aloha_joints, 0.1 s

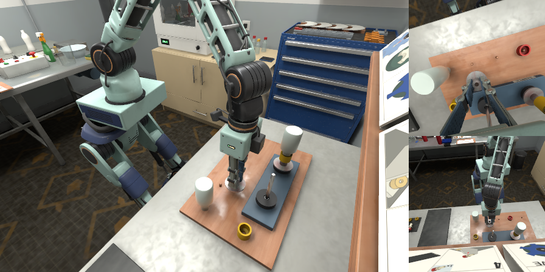R joints -3 39 -27 98 22 48 -25, 523 -148 77, 0 0 -100, 16 99 0, 20. Torso joints 330. Camera 602 -504 517, -34 70 -63, 91 42 -2
[-0.056, 0.679, -0.471, 1.712, 0.391, 0.846, -0.432, 0.14, 0.330]

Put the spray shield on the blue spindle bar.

[-0.088, 0.636, -0.525, 1.622, 0.367, 0.984, -0.400, 0.12, 0.329]
